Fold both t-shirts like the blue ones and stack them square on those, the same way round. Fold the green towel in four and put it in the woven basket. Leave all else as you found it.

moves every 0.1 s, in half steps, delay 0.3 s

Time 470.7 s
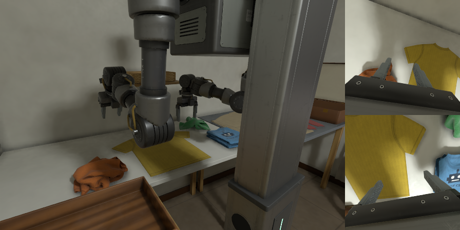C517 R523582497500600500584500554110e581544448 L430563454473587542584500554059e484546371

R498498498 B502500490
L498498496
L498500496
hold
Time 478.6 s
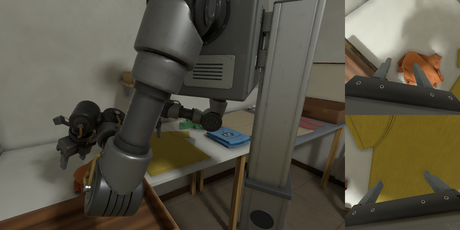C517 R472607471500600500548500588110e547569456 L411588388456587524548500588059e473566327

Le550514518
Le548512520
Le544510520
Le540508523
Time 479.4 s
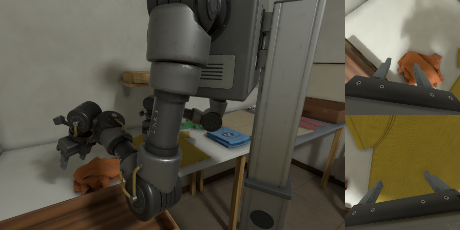C517 R472607471500600500548500588110e547569456 L411588388456587524548500588059e491571334

R494500501502506502494 L519500506496504500500
R486500503504512504484 L541500515492510499495
R476500504507518507500 L564504523488518497500
R468500503507524509479 L577506530486522497492
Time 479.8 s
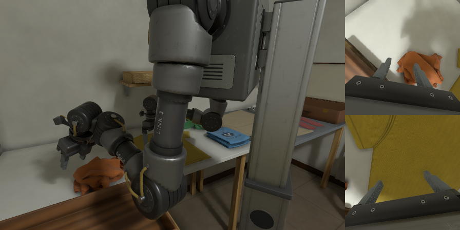C517 R472607471500600500548500588110e547569457 L411588388456587524548500588059e491570333

R462500505509526509500 L585510533484524497500
R458500506509526509490 L585512533484524495497
R454500506509526509500 L585514533484524495500
R452500506507526509490 L583516533484524495496
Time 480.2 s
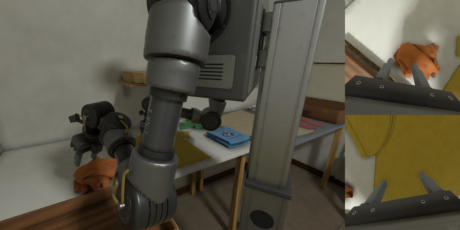C517 R467607472496600505560499580085e544569461 L424589393459589521558507581051e481567319

R450500506507526509500 L581520531482524496500
R448502504509526509490 L581520533482524496497
R446502505509526509500 L579522533484524495500
R444502505509524509491 L577524532483524493496
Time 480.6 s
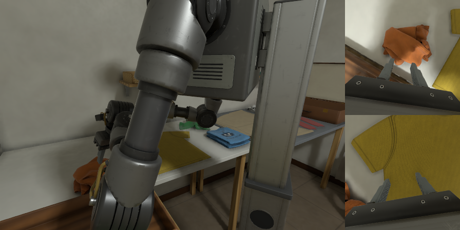C517 R458607473491599512574498567065e538566466 L441592399464592516571515569044e475565319

R442502505507520507500 L575526532485520491500
R440502505504514506492 L571528532487514485495
R436506505502508504500 L569534532490508479500
R436510503 L565538529492504475500
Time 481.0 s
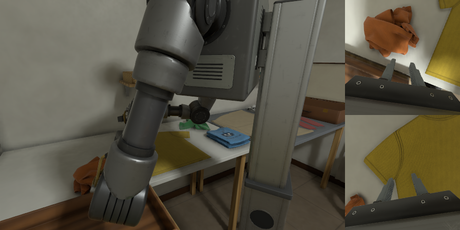C517 R447608474488597521585499553046e528562470 L457596406469595510581520554037e475566327

R458508502 L542526517494500482500e557514529
R482502500 L517512507497500492500e541508515
R496500500500500500492 L504502502500500498496e531506507
R476506502 L521518508497500492500e542506517
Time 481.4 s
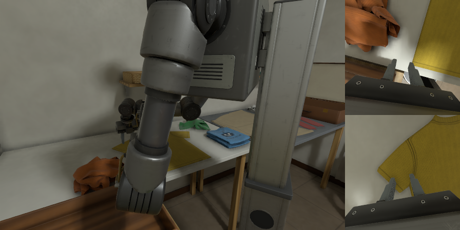C517 R434610475488597523588500548038e517557467 L470603412484599505586512549032e487570335

R446514505500500500496 L544540520494500480497
R436516503 L546546524494500478500
R450512502 L536536519494500482500e551502534
R474506500 L519518508497500490500e534500519
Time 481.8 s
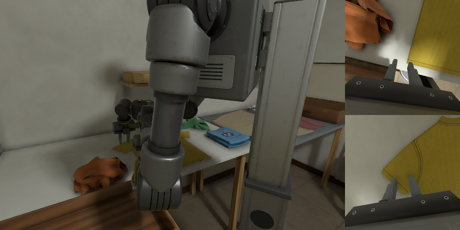C517 R430611475488597523588500548026e512553466 L474606413489599503587508549025e496571339

L508506503e517500509
hold
hold
L500500500
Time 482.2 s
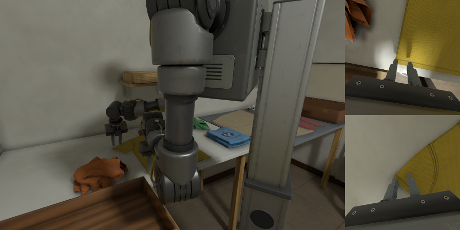C517 R421613476488597523588499548026e504548464 L480613417500600500587500549025e503571344

hold
R500500500
R498504500496500498500 L500504498
R498508500492500497500 L498508496
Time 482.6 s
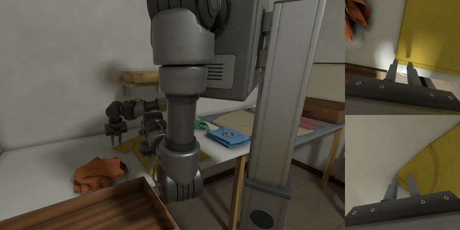C517 R421613476488597523588500548026e505548464 L480613417500600500587500549025e503571344

R498516500487500493500 L497516494
R498522498483498491500 L498522496
R498522498487498493500 L500524498
R500520498 L500524498
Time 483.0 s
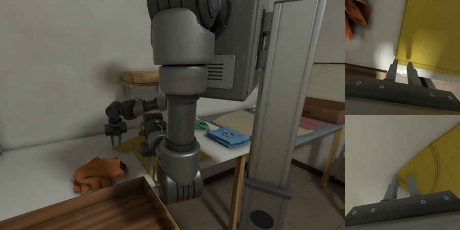C517 R421615476490598518588500548026e503546463 L480615416500600500587500549025e503571343

R502518498 L500520500
R500514500 L500514500
L500516500
R502514500
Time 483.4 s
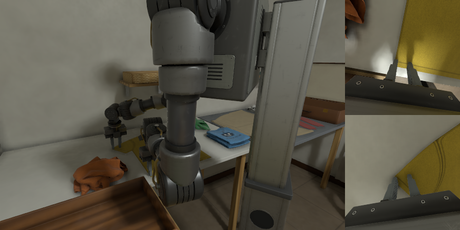C517 R421618475493599513587500549026e499543462 L480618416500600500587500549025e504571342

hold
hold
hold
R502510500 L500510500
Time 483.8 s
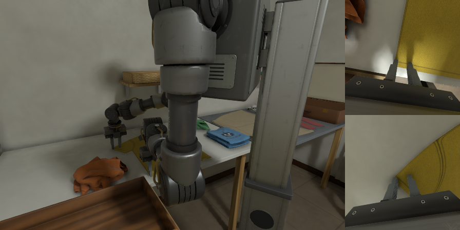C517 R421618476493599513587500549026e498542462 L480618416500600500587500549025e504571343

R502506500498500498494 L500508500500500500495
R502506502 L500506500
R504506502500500500493 L502506500500500500490
R506506503 L502506502
R506506503500500500495 L502506502498500502494
